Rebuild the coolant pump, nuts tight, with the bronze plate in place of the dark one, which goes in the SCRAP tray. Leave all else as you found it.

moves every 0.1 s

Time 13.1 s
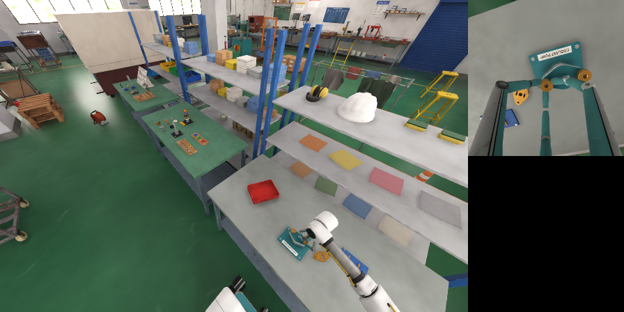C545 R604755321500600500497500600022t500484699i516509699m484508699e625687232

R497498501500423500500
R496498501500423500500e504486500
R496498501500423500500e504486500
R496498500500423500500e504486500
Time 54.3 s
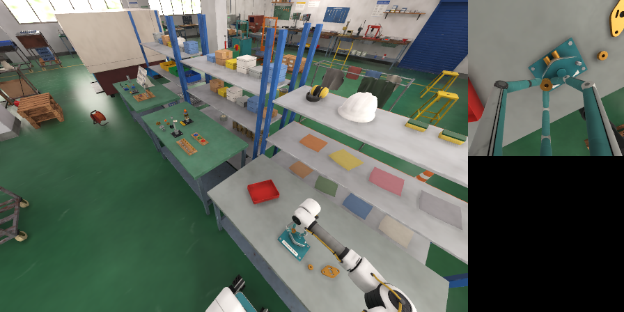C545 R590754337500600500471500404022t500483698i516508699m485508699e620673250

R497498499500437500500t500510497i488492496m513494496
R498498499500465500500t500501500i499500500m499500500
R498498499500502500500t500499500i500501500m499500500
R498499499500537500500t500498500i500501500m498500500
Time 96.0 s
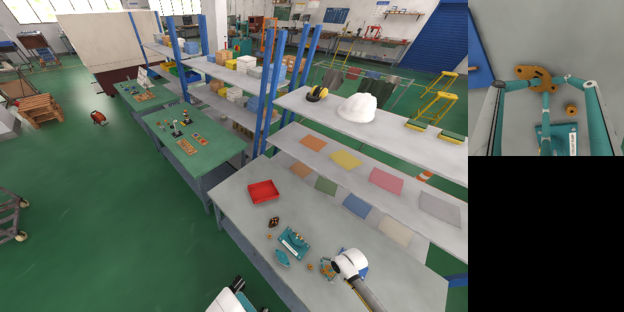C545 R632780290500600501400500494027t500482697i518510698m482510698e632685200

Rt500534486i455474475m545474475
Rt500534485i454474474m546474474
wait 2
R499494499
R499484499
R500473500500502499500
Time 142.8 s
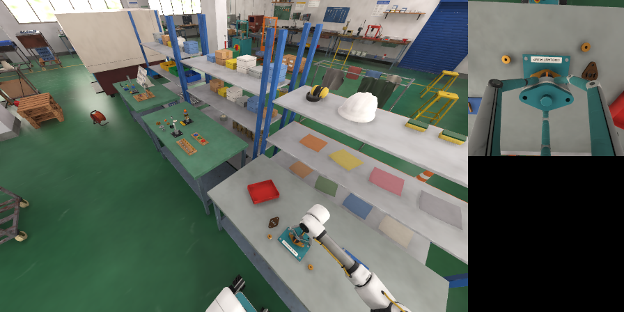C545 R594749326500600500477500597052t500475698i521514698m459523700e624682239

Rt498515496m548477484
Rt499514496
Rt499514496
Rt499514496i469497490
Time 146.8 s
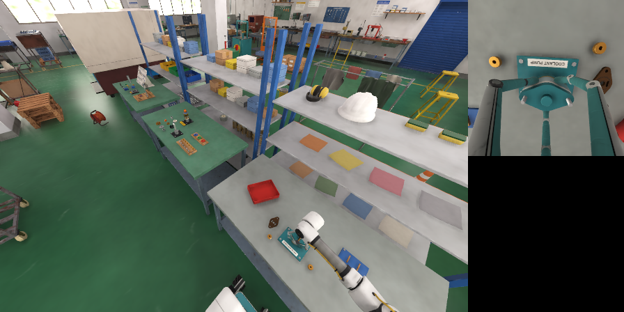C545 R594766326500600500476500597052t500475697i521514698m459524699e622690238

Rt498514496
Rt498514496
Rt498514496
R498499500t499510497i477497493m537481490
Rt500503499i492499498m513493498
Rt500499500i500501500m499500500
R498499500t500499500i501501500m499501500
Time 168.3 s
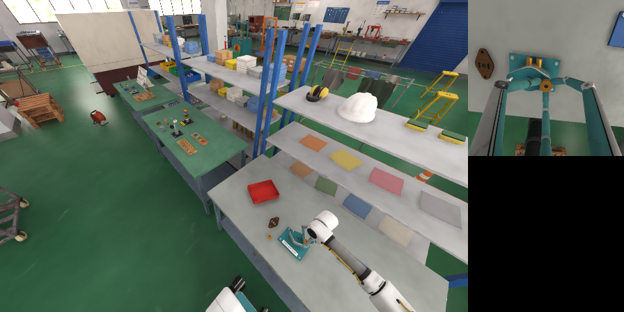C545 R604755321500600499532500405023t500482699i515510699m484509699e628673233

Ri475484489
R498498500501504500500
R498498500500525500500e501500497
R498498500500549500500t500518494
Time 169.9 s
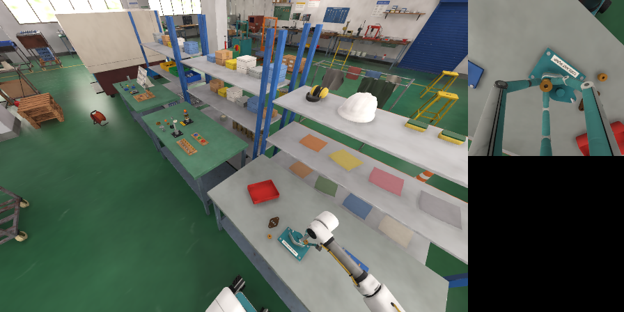C545 R604755321499600500428499570022t500483698i515509699m485509699e627682232

R498498500500578500500e498510499
R498499500500578500500
R499498500500578500500
R499498500500578500500
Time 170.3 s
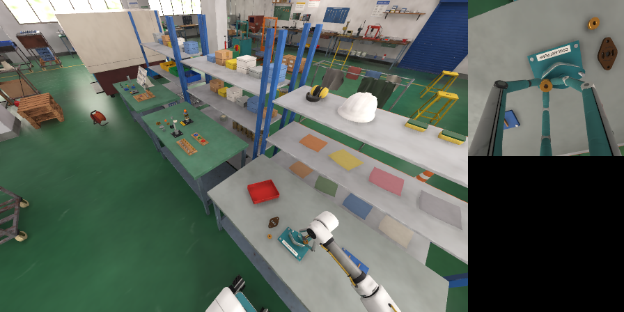C545 R604755321500600500521500598022t500483698i515509699m485509699e626686232

R499499500499578500500
R499498500499578500500e496511500
R499499500500578500500
R499499500500578499500
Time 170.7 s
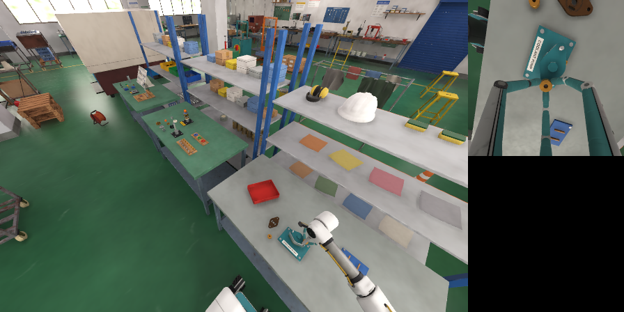C545 R604755321500600500590500544022t500483698i515509699m485508699e624691232

R498499500500577500500
R499498500500577500500
R499498500500578500500e493516500
R499498500500573500500t500514495i480491492m519488492
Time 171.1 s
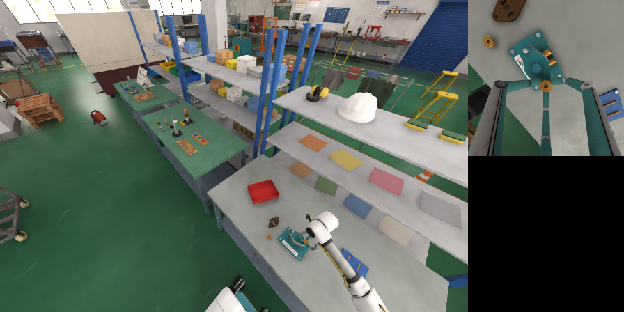C545 R604755321500600500591500458022t500483698i515509699m485508699e622697232

R498499500500549500500t500505499i493497498m506496498
R498499500500518500500t500499500i501500500m499500500
R498498500500480499500t500499500i501500500m499500500
R499499500500451499500t500498500i501501500m499500500e507486499
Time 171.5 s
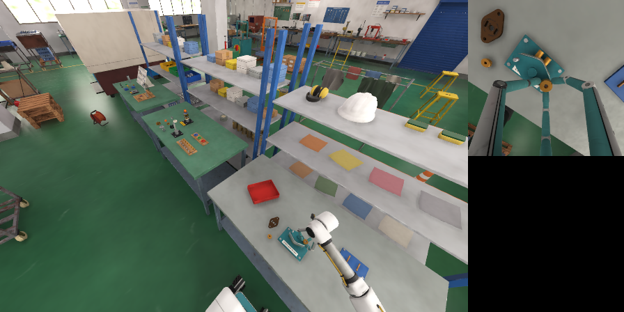C545 R604755321500600500579500439026t500481699i517510699m483509699e621699232

R499499500500432500500t500498500i501501500m499501500
R499499500500425500500t500497500i502501500m498502500
R499499500500424500500t500499500
R498499500500424500500t500499500i503501500m498501500
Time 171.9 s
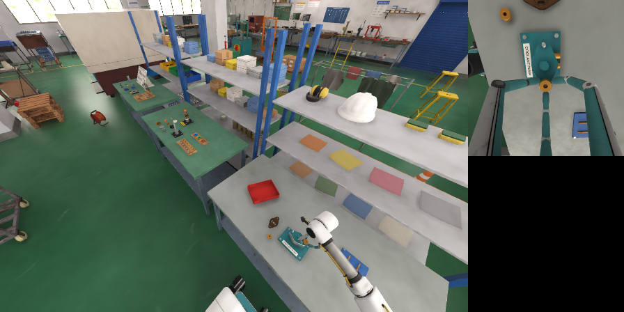C545 R604755321500600500597500525031t500478699i519511699m480511699e623693232

R498499500500424500500t500499500e507482499
R498499500500423500500t500498501i502501500m499501500
R499498500500423500500
R499499500500423500500
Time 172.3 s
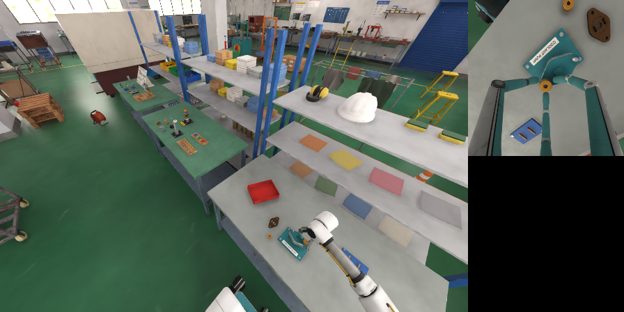C545 R604755321500600500551500586035t500476700i521512700m479512699e625688232

R499499500500423500500
R499499500500424500500
R498499500500424500500e504486500
R498499500500423500500
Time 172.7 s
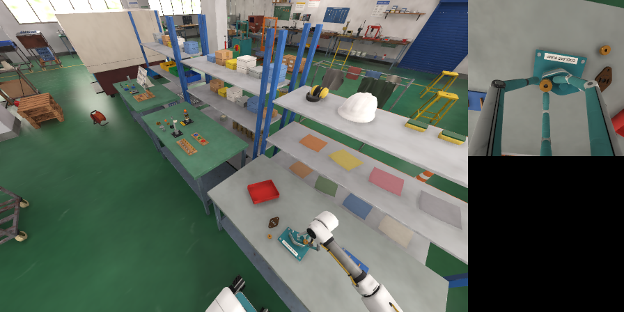C545 R604755321500600500456500590035t500476700i521512700m479512699e626684232

R498498500500423500500
R498499500500423500500
R499499500500423500500
R499499500500423500500e503488499
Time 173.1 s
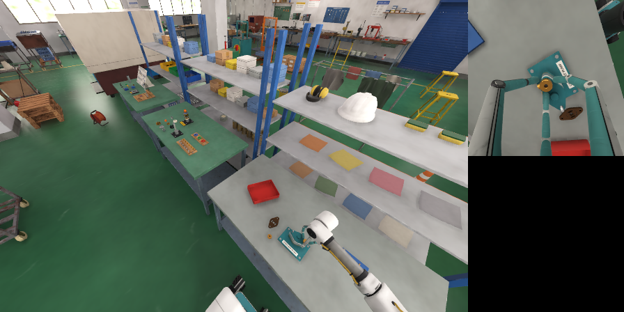C545 R604755321500600500403500523035t500476700i521512700m479512699e627680232

R498499500500423500500
R499498500501424500500
R498499500501424500500
R499498500501424500500
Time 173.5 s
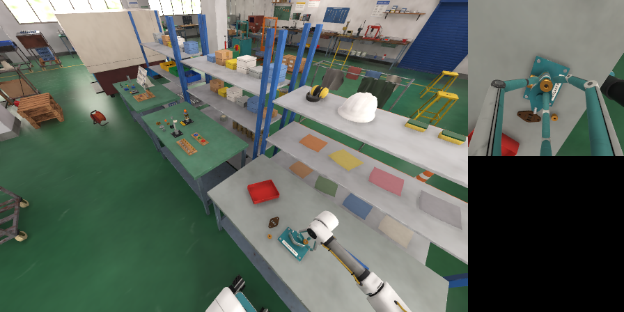C545 R604755321500600500414500448035t500476700i521512700m479512699e628677233

R498499500500423500500e502489499
R498499500500423500500t500503500i497499500m502499500
R498499500500423500500t500506500i496498500m504497500
R499498500500427499500i496497500
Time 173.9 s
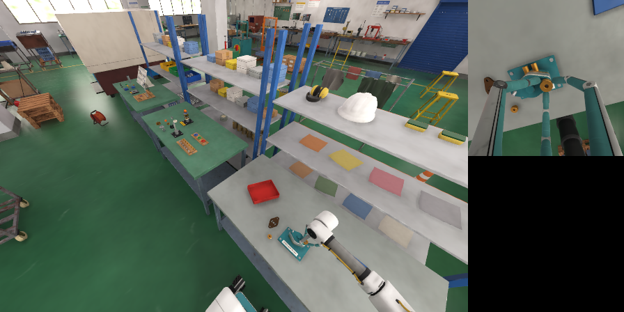C545 R604755321500600500486500401030t500479700i519511700m481511699e628674233

R499499499500448500500t500505500i496497500m504498500
R498499500500472500500t500501500i499500500m501500500
R498499500500490500500t500509497i491495497m510495497
Rt500516494i481488492m520489492
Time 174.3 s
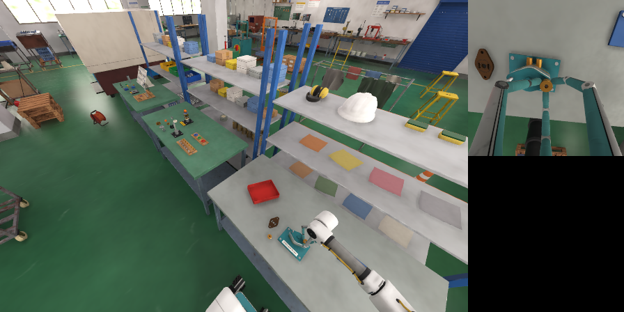C545 R604755321500600500532500405023t500483699i516510699m484509699e628673233

Rt500521492i475484489m526486489
hold
R499498499500513500500
R499498499500537500500
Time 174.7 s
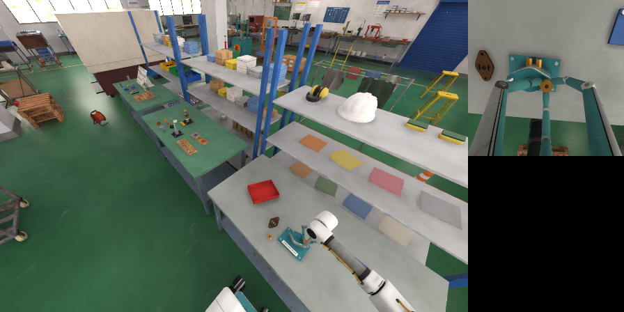C545 R604755321500600500525500403022t500484699i516509699m485509699e628673233

R499498499500559500500e500505498
R499498500500572500500
R499499500500576499500
R499499499500577499500i474487489m523484489e499508499
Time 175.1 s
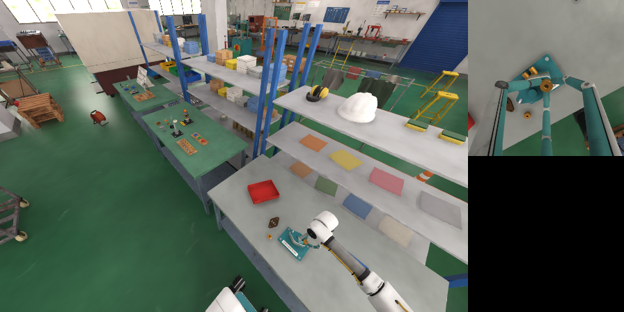C545 R604755321500600500448500415022t500484699i516508699m486510699e628675233

R498498499500578500500
R498498499500578500500
R498499500500578500500
R498498500500577500500e499508499
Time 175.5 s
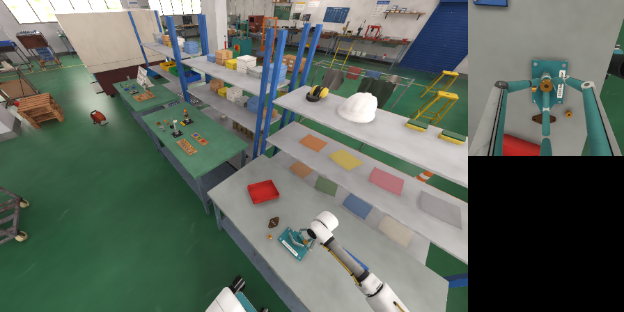C545 R604755321500600500401500488022t500483699i516509699m485509699e627679232

R498498500500578500500
R498498500500578500500
R498498500499578500500
R498499500500577500500e498510498
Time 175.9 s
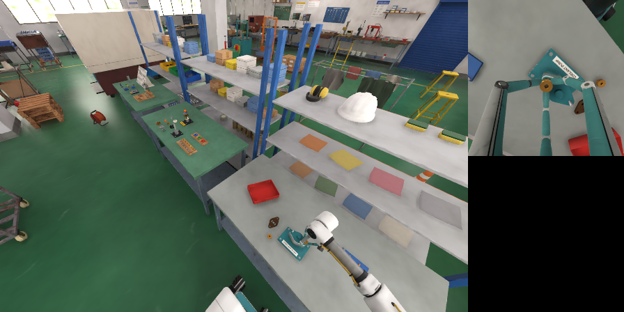C545 R604755321500600500421500562022t500483699i516509699m485509699e627682232

R498498500500577500500
R498498500500578500500
R498499501500578500500
R498499501500578500500
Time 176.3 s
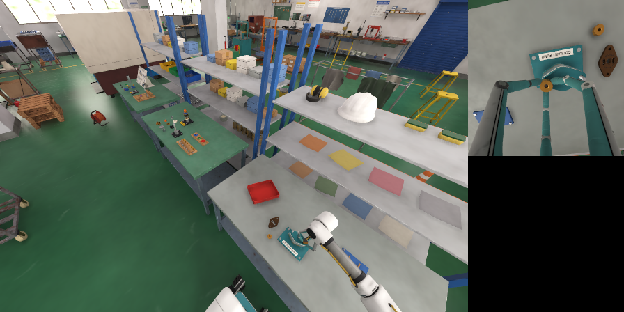C545 R604755321500600500510500600022t500483699i516509699m485509699e626686232

R498498501500578500500e496513500
R498498501500578500500
R499499501500578500500
R499498501500578500500e496512499
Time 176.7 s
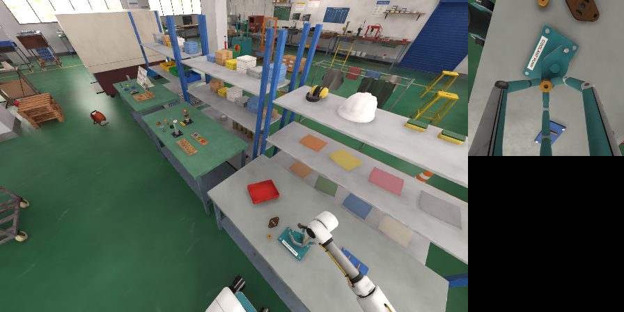C545 R604755321500600500577500563022t500483699i515509699m485509699e624691232

R499498501500577500500
R499498501500577500500
R499499500500578499500
R499499500500578500500e493517500
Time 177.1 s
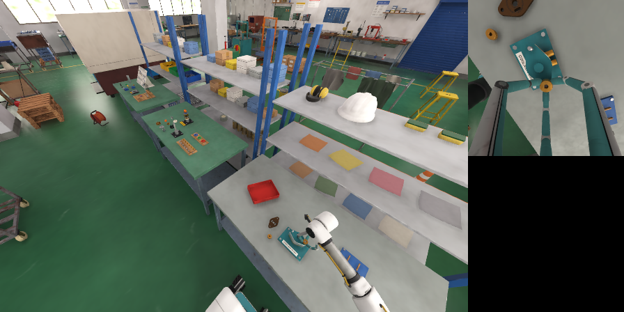C545 R604755321500600500595500469022t500483699i515509699m485509699e622696232

R499498500500563500500t500510497i487493496m512492496
R499498500500535500500t500499500i500499500m500499500
R499499500500498499500i501500500m499500500
R499499500500463499500t500499500i501501500m499501500
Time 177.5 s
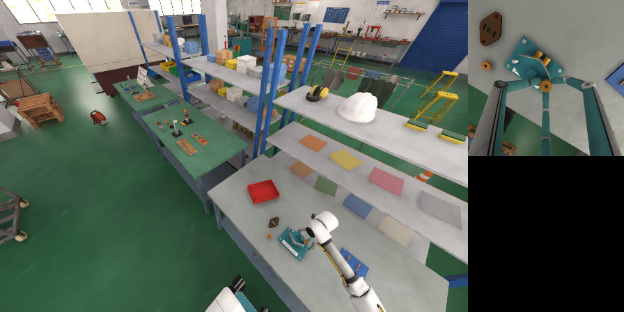C545 R604755321500600500579500439026t500481699i517510699m482509700e621699232

R499499500500440500500t500499500i501501500m499501500
R499499499500428500500t500498500i502501500m499501500e508482498
R499499500500425500500t500496500i503502500m498502500
R498499499500424500500
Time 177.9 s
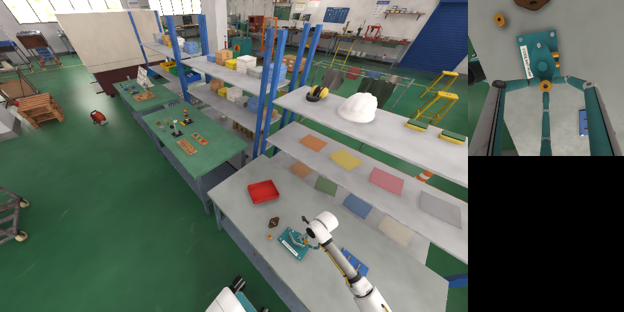C545 R604756321500600500599500515032t500478699i520511699m481511700e623694232

R498499500500423500500
R498499500500423500500t500499500m499500500e506485499
R499498500500423500500i501500500m499500500
R499499499500423500500
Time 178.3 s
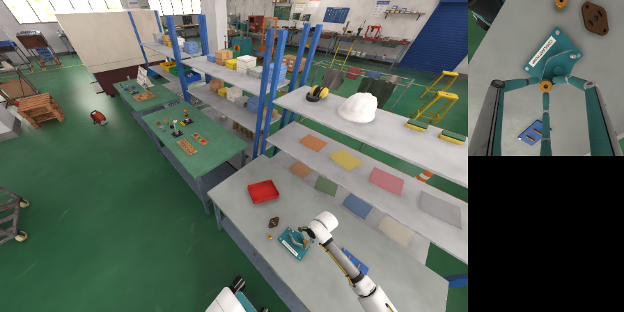C545 R604756321500600500560500580034t500476699i520512699m480512700e625689232

R499498500500423500500
R499499500500424500500e505485499
R499499500500424500500
R499499500500424500500
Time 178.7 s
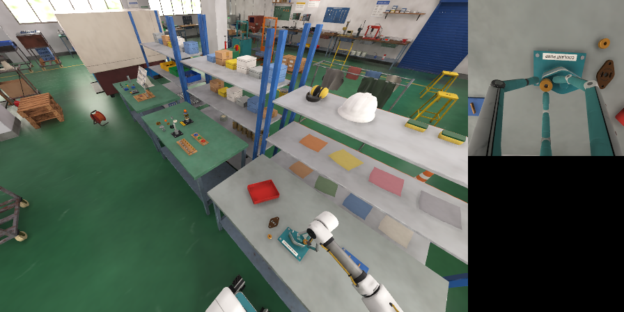C545 R604755321500600500477500597035t500476699i521512699m479512700e626684232

R498499500500423500500
R498499500500423500500
R498499500500423500500e503488500
R499498500500423500500
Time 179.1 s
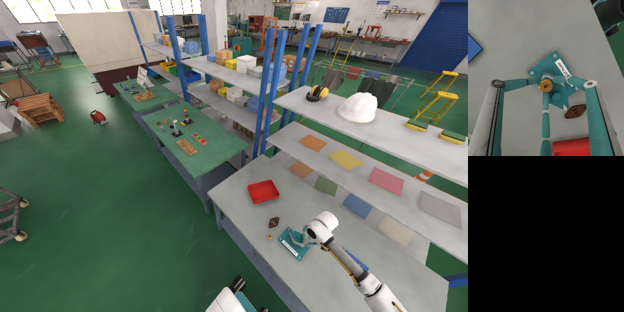C545 R604755321500600500406500533035t500476699i521512699m479512700e627681232

R498499500500423500500
R499498500500423500500
R498499500501424500500
R498499500501424500500e502489500
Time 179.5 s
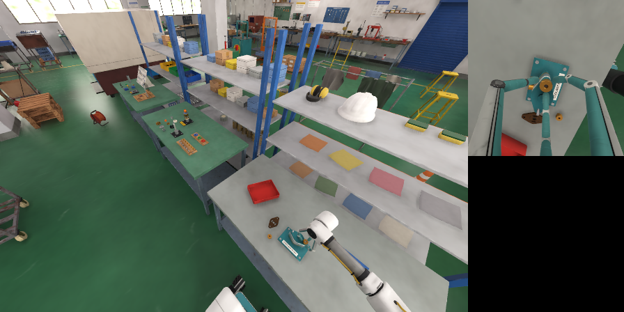C545 R604755321500600500415500448035t500476699i521512699m479512700e628677233

R498499500501423500500
R499499499500423500500
R499499500500423500500t500504500i496498500m505497500
R499499500500424500500
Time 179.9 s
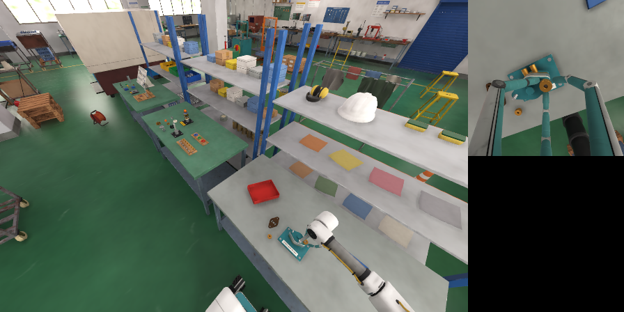C545 R604755321500600500476500403033t500477699i520511699m480511700e628674233

R498499500500437500500t500504500i496498500m505497500
R498499500500460500500t500504500i496498500m501500500
Rt500500501i499500500m502500499
Rt500505498i492495497m510495497
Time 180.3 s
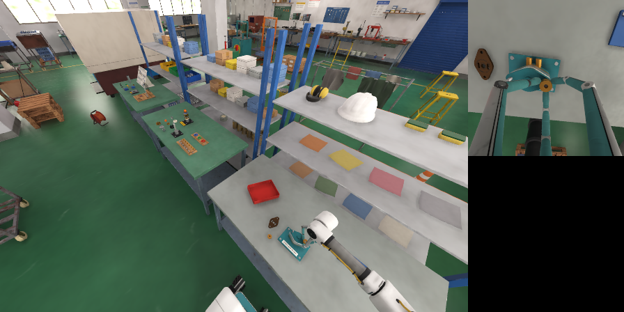C545 R604755321500600499531500405026t500480700i516510700m483510700e628673233

Rt500511496i486491494m516491494
Rt500515494i482489492m520489492
R499498500501504500500t500516494i480488492m522488491
R499498500501523500500t500519493i476485490m525485489e501499498
R499498500500545499500i476485489m526485488
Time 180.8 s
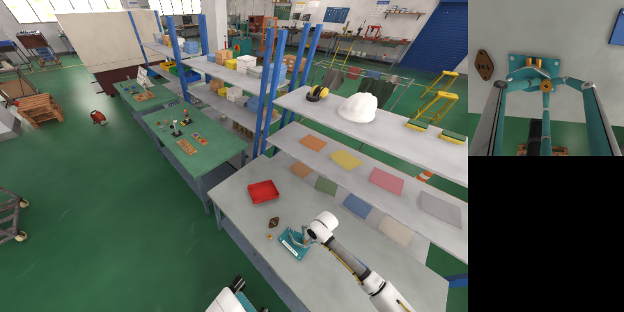C545 R604756321500600500526500403022t500482698i515509699m485509699e628673233

R499498500500561499500i475485489m526484488
R499498500500568500500i475486489
R499498500500571500500
R499498500500572500500e499508499
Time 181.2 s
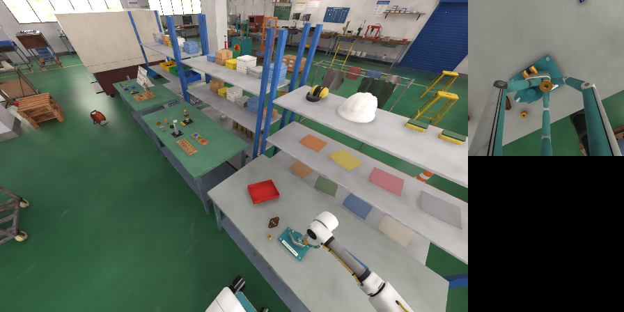C545 R604756321500600500454500411022t500482698i515509699m485509699e628675232

R499498500499572500500
R499498500500571500500t500522492i471483487m529481486
R499498499500571500500e499507499
R499498499500571499500
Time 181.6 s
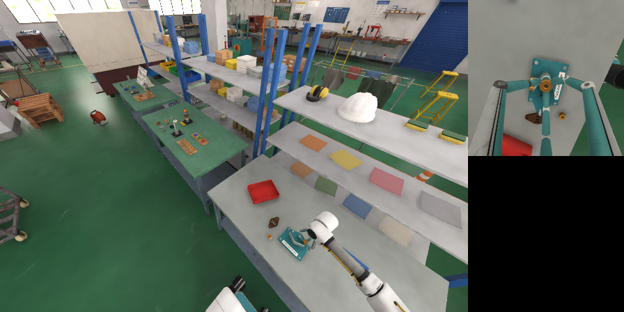C545 R604756321499600500404499473022t500483698i515509699m485509699e628678232

R499498500499571499500
R499498500499570500500t500523492i470482486m531480485
R499498500500562500500t500526490i466480483m534478482
R499498499500553500500e500505497
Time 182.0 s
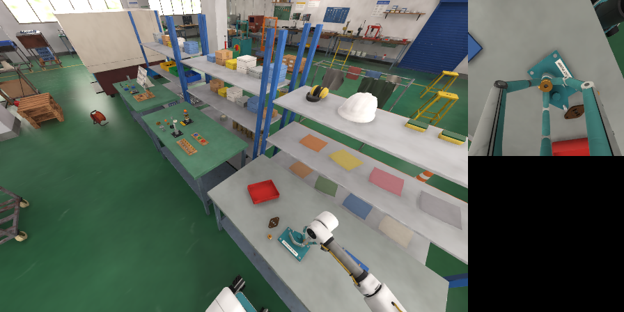C545 R604756321499600500414500550021t500483698i515509699m485509699e627681232

R499498499500546500500t500527489i464479482m535478481
R499498500500543500500
R499498500500542500500
R498498500500541499500
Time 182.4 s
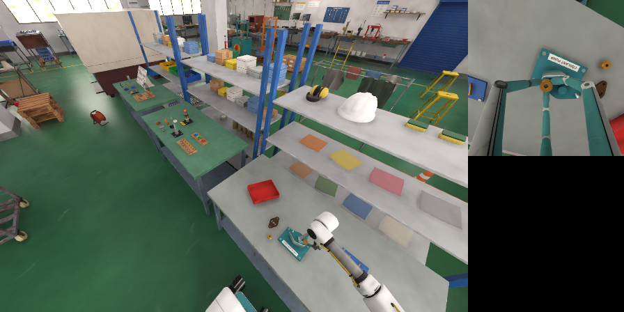C545 R604756321499600500445499583021t500483698i515509699m486509699e627683231

R498498500499541499500
R498498500499541500500
R499498500500541500500
R499498499500541500500e499505498
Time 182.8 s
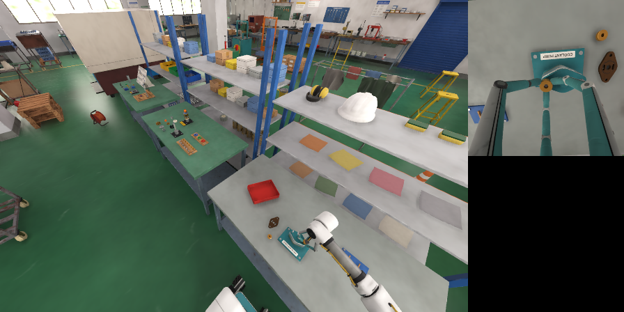C545 R604756321500600500495500600021t500483698i515508699m486509699e626686232

R498498499500542500500i463481482m534476482
R498498500500542500500
R498498500500542500500
R498497500500541500500
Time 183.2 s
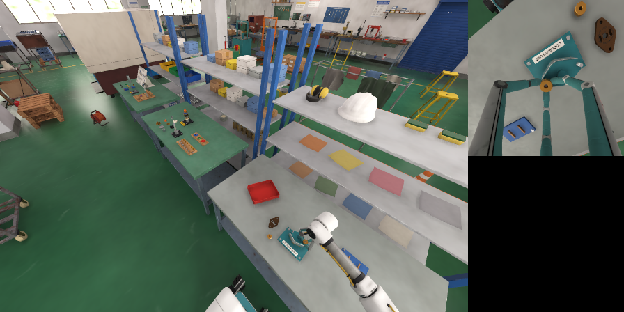C545 R604756321500600500537500593021t500483698i516508699m487509699e625688231

R498497500500541500500e499504500
R498498500500540500500i461483481m532474482
R498497500500533500500
R498498500500525500500i460486482m530471482
